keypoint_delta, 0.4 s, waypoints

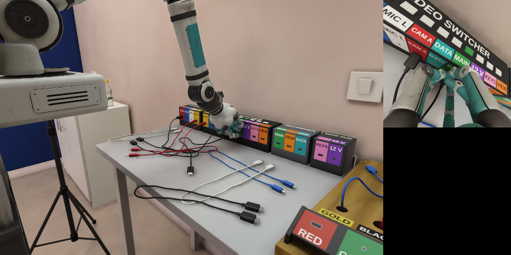R 167 286 881, 55 69 47, 42 25 -87, 6, tips 0 -10 142, 8 -2 141, -1 3 137, -4 20 144, -16 -11 144. Base. Camera 350, -1 29 96, 100 3 0

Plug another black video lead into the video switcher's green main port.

R498489497497500504501502496t500498500i502499500m502501501r499500500l499500500 B501500500
